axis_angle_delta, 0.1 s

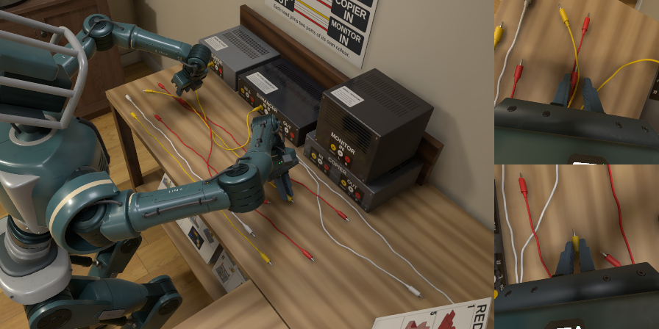R 533 -297 30, 2 -49 -87, -100 -4 0, 11. L 528 239 59, -7 49 -87, 99 14 1, 22. Base. Camera -39 -844 993, 42 53 -73, 80 -60 2

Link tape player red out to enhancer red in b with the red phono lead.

right position: -0.1 -1.6 -1.0; rotation: -0.14 -0.11 -0.98 0.8; gripper: 0.0
left position: 0.0 0.0 0.0
base: 0.0 0.0 0.0
